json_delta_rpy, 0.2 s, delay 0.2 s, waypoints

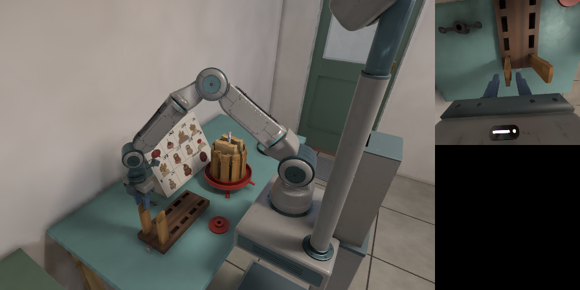R 537 269 179, 0 -1 -100, -100 2 0, 36. Base. Camera -82 738 894, 45 -72 -53, -85 -53 1

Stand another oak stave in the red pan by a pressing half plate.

{"arm": {"position": {"x": -0.5, "y": 0.2, "z": -15.4}, "rotation": {"roll": 0.1, "pitch": -0.1, "yaw": 0.6}, "grip": 0.00}, "base": {"forward": 0.0, "left": -0.1, "turn_left": 0.0}}
